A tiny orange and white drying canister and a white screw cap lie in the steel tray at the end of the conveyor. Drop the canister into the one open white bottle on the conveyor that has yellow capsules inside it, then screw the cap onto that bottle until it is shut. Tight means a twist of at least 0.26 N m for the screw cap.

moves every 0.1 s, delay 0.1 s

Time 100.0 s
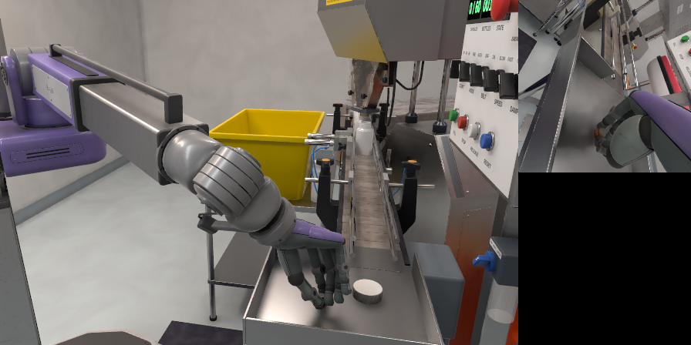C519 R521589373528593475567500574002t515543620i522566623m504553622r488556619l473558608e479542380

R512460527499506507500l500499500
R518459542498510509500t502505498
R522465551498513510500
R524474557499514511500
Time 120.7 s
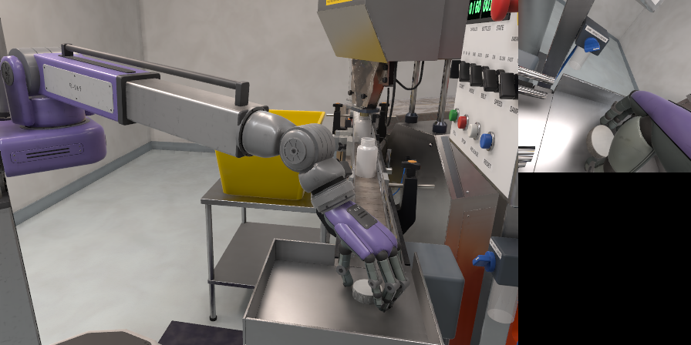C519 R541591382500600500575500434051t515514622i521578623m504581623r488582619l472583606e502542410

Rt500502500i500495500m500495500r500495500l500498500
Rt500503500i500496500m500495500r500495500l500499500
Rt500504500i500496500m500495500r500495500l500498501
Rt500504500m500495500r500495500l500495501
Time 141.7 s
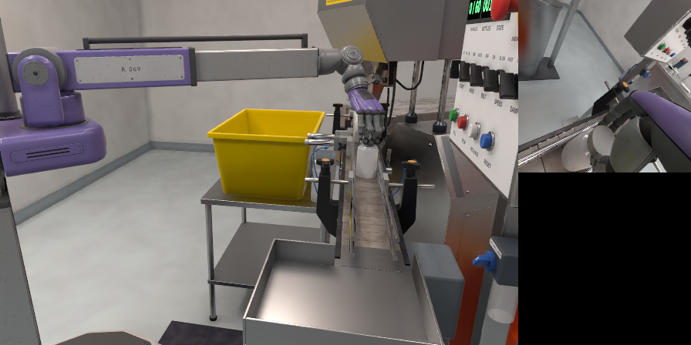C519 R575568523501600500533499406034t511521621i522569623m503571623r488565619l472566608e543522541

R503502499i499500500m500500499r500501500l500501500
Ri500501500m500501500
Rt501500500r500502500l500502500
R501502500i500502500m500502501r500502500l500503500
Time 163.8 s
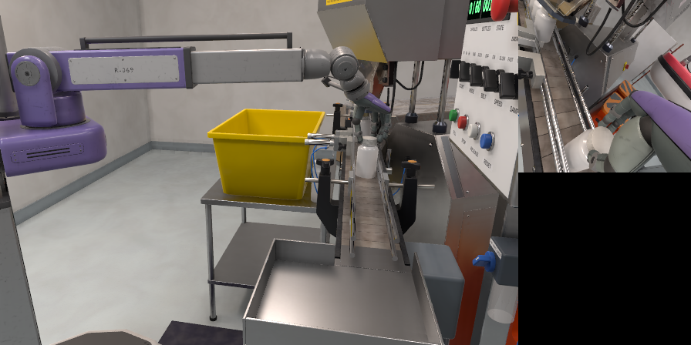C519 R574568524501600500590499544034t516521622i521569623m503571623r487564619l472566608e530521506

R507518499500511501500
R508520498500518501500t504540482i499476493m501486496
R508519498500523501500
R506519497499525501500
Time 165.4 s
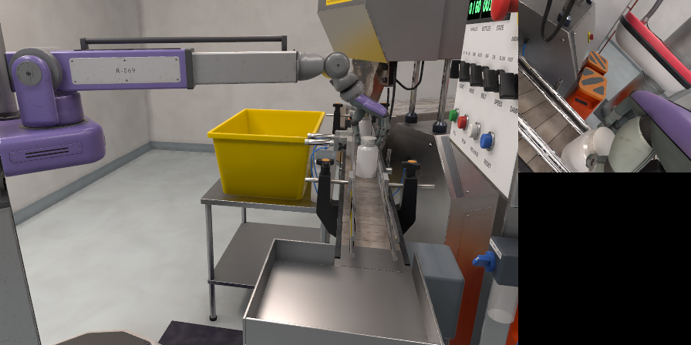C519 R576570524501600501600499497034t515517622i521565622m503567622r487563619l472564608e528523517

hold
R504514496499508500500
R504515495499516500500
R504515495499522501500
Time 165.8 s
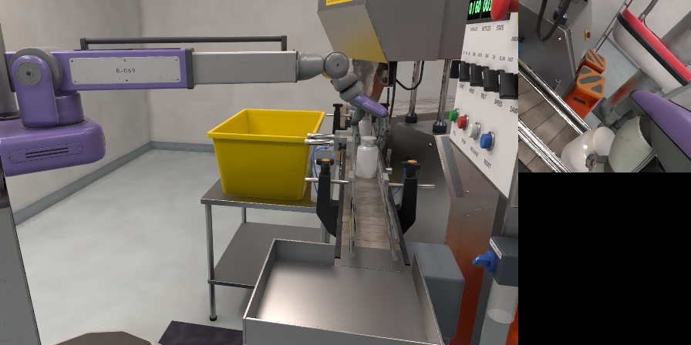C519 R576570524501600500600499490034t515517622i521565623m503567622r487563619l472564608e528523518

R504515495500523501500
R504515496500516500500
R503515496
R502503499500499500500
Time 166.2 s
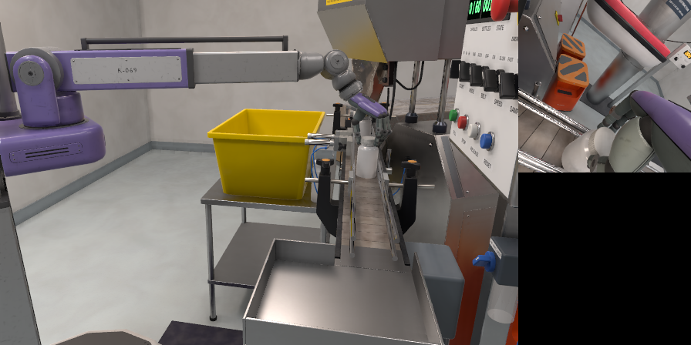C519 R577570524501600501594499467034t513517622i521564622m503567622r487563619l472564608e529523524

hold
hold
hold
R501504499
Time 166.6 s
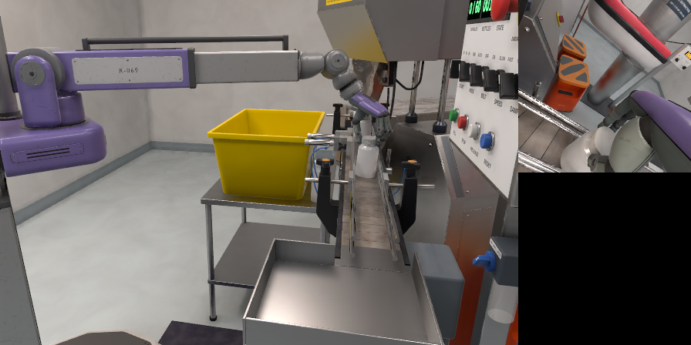C519 R577569524501600501595500468034t513518622i520566623m503568623r487563619l472564608e529522523

hold
Rt506542483i500478493m502487495
hold
hold
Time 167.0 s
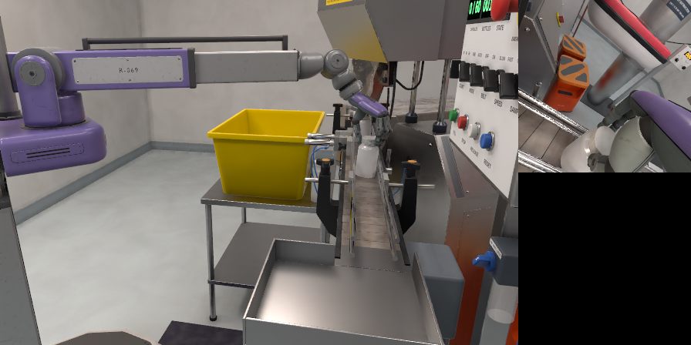C519 R577569524501600501595499468034t514518622i522566623m503569623r487563619l472564608e528522523

hold
hold
hold
hold
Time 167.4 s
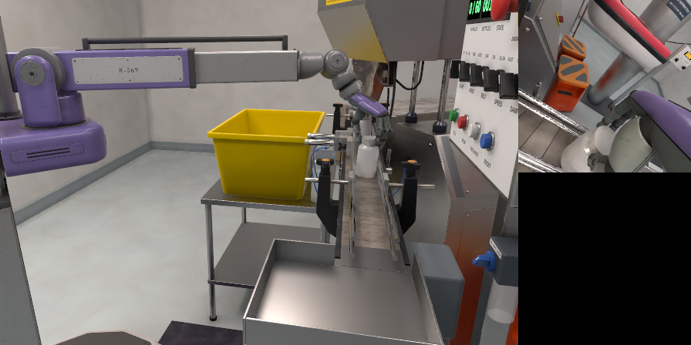C519 R577569524501600501595499468034t514518622i523566623m504569623r487563619l472564608e528522523

hold
hold
hold
hold
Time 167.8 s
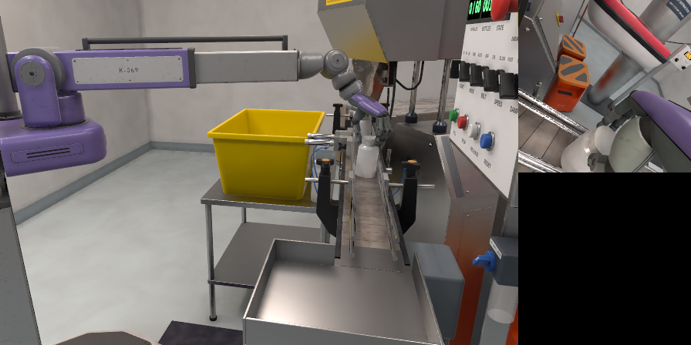C519 R577569524501600501595499468034t514518622i523566623m504569623r487563619l472564608e528522524

hold
R501504499t504531491i498484496m501490497
R500504499t501509498i499495499m500497499
Rt500499500i500500499m500501500
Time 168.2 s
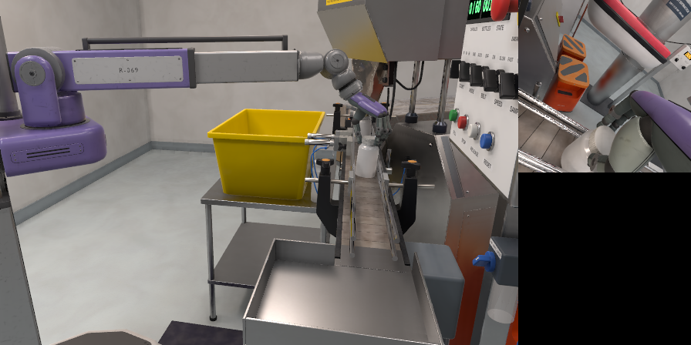C519 R576569524501600501595499468035t514518622i522567623m504570623r487563619l472564608e528522524

R500504500i501500500r500501500l500501500
R499503500t500500499i500501500m500501500r500502500l500502500
Rt500500499i500501500m500501500r500502500l500502500
R499502499502503499500t500498500i500503500m500503500r500504500l500504500
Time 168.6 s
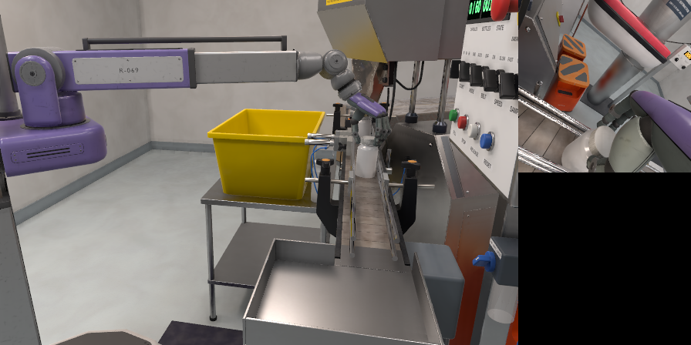C519 R576570524501600501595499468039t514516622i523568623m504571623r487564619l472566608e527523524

R500502498505507497500t501497500i499508500m500507500r500509500l501507500
R499501497508511496500t501497500i499511500m500509499r500514500l500514499
R499501497510514494500t501496500i499511500m500510500r500516500l500515498
R499501497510515493500i499508500m500506500l500512498
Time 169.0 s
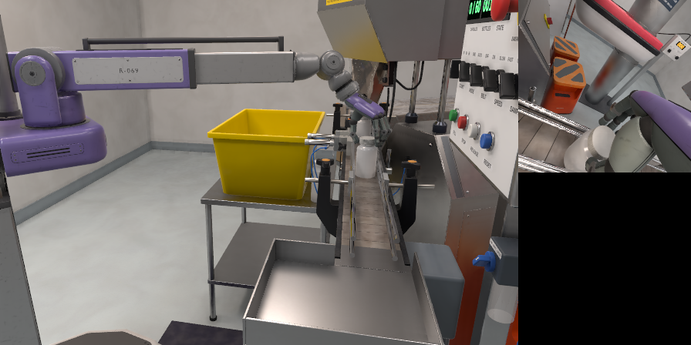C519 R575569524506600508591498458051t514513621i522578623m504579623r487576619l472577607e525523523

R498502498510515493500t501499500
R499501498510514494500
R499501498509513495500
R500502498507510496500
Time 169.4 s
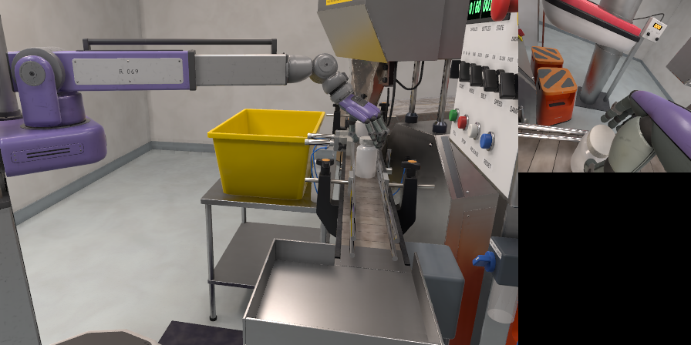C519 R574569523518596520580497440058t515511621i521584623m504584623r487584619l472585605e521525522

R500502499505507497500
hold
hold
hold
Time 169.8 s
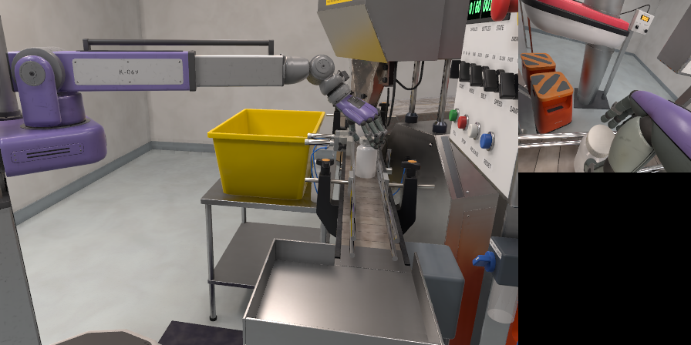C519 R574569523523594524574498433058t515511621i521584623m504584623r487584619l472585605e519525522

hold
hold
R501502499
hold
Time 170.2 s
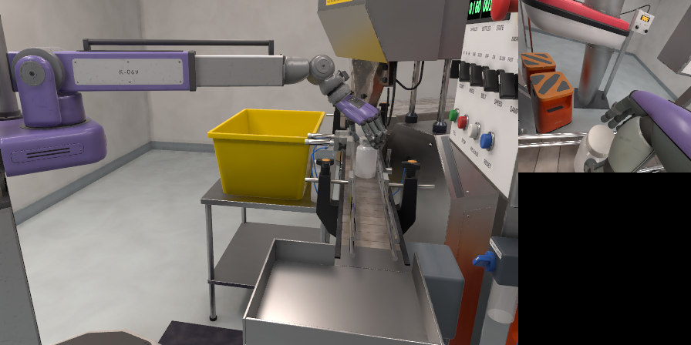C519 R574569523523594524574498433058t515511621i521584623m504584623r487584619l472585605e519525522

hold
hold
hold
hold
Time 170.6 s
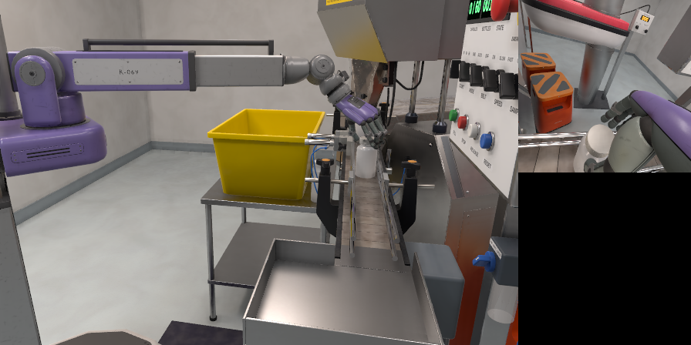C519 R574569523523594524574498433058t515511621i521584623m504584623r487584619l472585605e519525522

hold
hold
hold
hold
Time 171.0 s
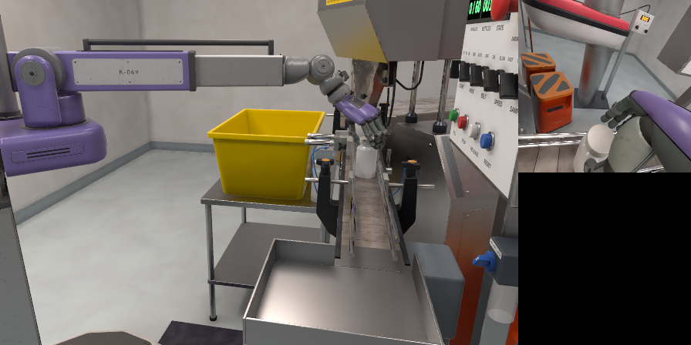C519 R574569523523594524574498433058t515511621i521584623m504584623r487584619l472585605e519525522

hold
Rt500501501i500498500m500497500r500497500l500498501
Rt500503501i500496500m500495500r500495500l500496501
Rt500504500m500495500r500495500l500495501
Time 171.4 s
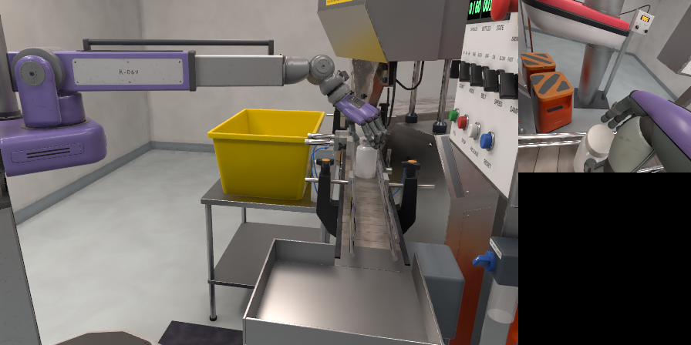C519 R574569523523594524574498433056t515511622i521583623m504582623r487582619l472584606e519525522

Rt500504500i500496500m500495500r500495500l500496501
Rt500503500i500496500m500494500r500495500
Rt500503500i500496500m500494500r500495500l500498500
Rt500503500i500495500m500494500r500495500l500496501
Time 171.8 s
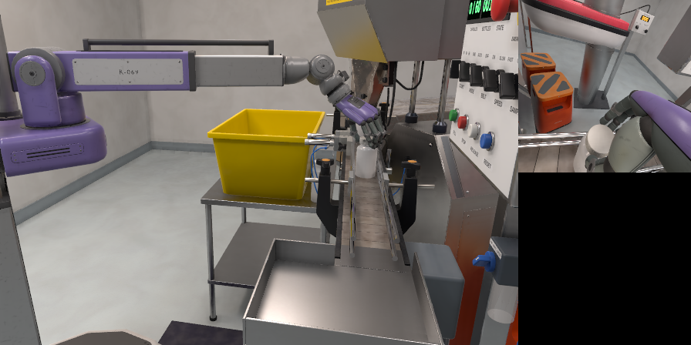C519 R574569523523594524574498433046t515515622i521578623m504575623r487576619l472580607e519525522

Rt500503500i500494500m500494500r500495500
Rt499504500i500494500m500494500r500495500l500496501
R502502500t499500500i500494500m500499500r500495500l500496500
Rt500504499i500497499m501498499r500495500l500494500
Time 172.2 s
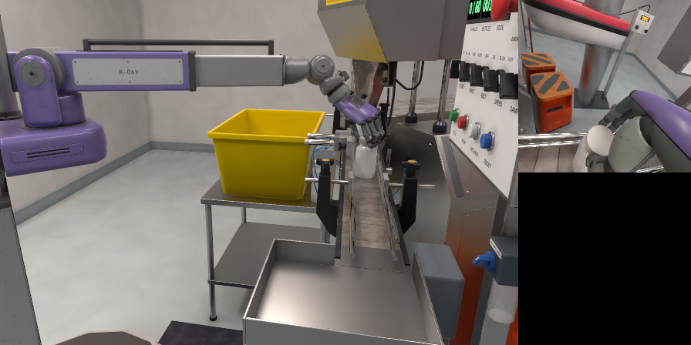C519 R574569523523594524574498433039t515517622i521572623m503570624r487570619l472575608e519525522

Rt501516496i500492498m501495498r500495500l500493500
Rt502525494i500489498m500493498l500494500
Rm500493498
R502501503i499488498m500492498l500497500
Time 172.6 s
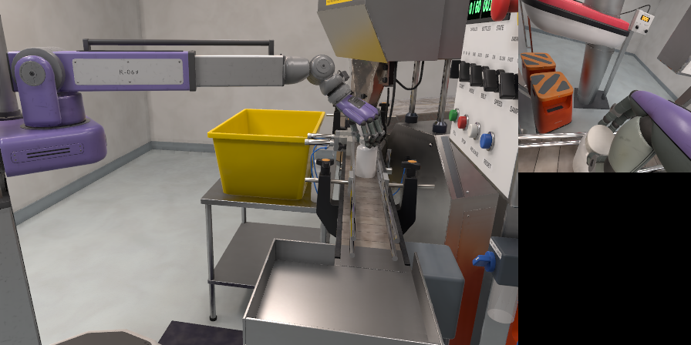C519 R574569523523594524574498433036t515520622i522571623m504570623r487564619l472567608e519525522

R504498512t502521494i499487497m501491497
R506496523l500499500
R508497535
R510499543
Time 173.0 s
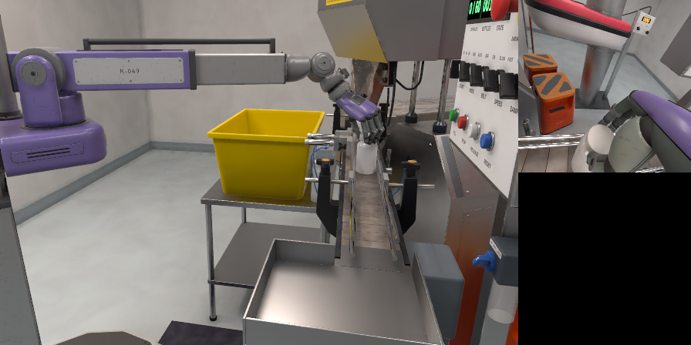C519 R575567529523594524574498433036t516520622i522571623m504570623r487564619l472565608e520524526

R511501545t502524493i499486497m500490497
R511502545t502527492i499484497m500489497
R511502544t502530490i499482496m501488496
R511502544
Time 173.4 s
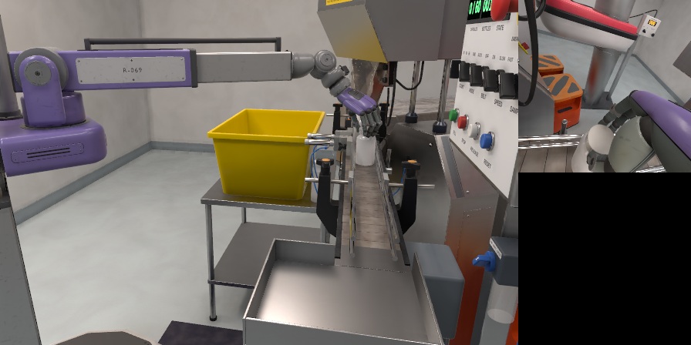C519 R579567548523594523574498433035t516520622i521571623m503570623r487564619l472565608e524523541

R511502544
R510502544
R510502541
R509503535
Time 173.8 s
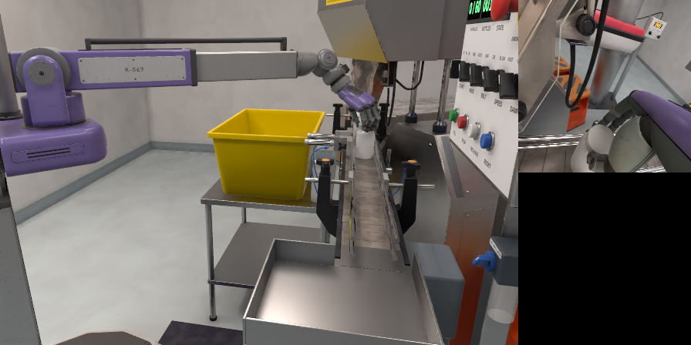C519 R583567566523594523574498433035t516520622i522570623m504570623r487564619l472565608e528523557

R507507524
R504509514
hold
hold
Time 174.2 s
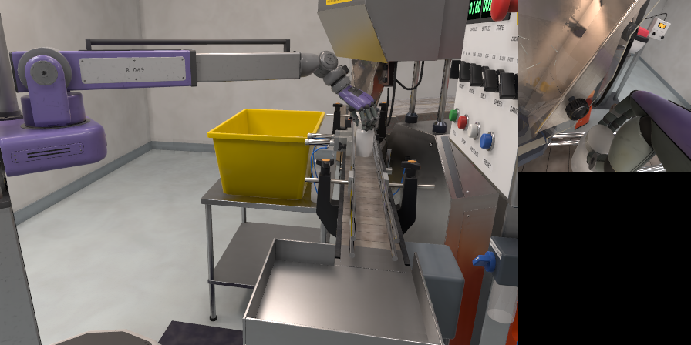C519 R585568575523594524574498433035t516520622i522570623m504570623r487564619l472565608e531525567

R501502500
hold
hold
hold
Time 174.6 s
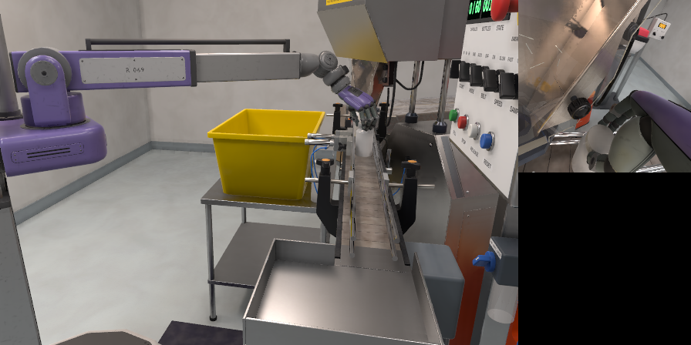C519 R585568575523594524574498433035t516520622i522570623m504570623r487564619l472565608e531525567

hold
hold
hold
hold
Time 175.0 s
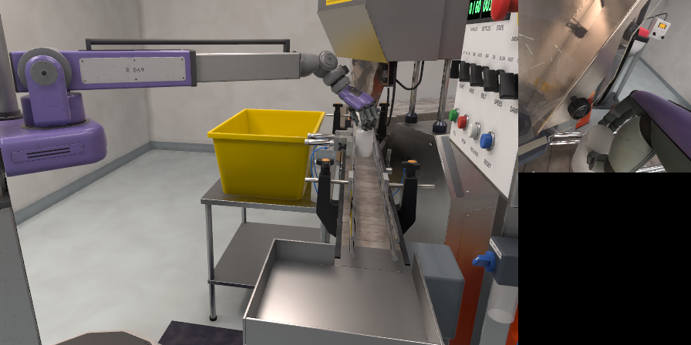C519 R585568575523594524574498433035t516520622i522570623m504570623r487564619l472565608e531525567

hold
Rt503529490
hold
hold
